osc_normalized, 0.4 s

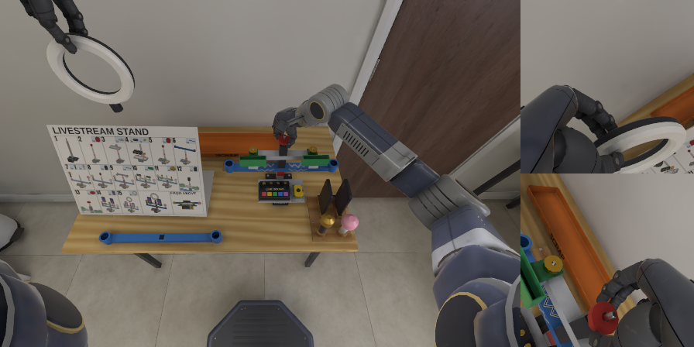R 611 -76 262, 0 0 -100, 85 53 0, 30, tips 15 23 124, 24 68 125, 6 68 125, -10 40 61, -21 40 55. L 577 363 578, 0 0 -100, -100 -1 0, 16, tips 15 -30 125, 24 -61 126, 6 -61 125, -10 -43 56, -22 -42 51. Base. Head 0 55. Camera 107 1 803, 57 0 -82, 0 -100 0

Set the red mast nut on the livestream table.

[0.004, -0.003, 0.023, -0.010, 0.006, 0.990, 0.69, 0.000, 0.000, 0.000, 0.000, 0.000, 0.000, 0.000, 0.000, 0.000, 0.001, 0.006, -0.019, -0.003, -0.001, -0.017, 0.000, 0.000, 0.000, 0.000, 0.000, 0.000, 0.97, 0.000, 0.000, 0.000, 0.000, 0.000, 0.000, 0.000, 0.000, 0.000, 0.000, 0.000, 0.000, 0.000, 0.000, 0.000, 0.000, 0.000, 0.000, 0.000, 0.000]
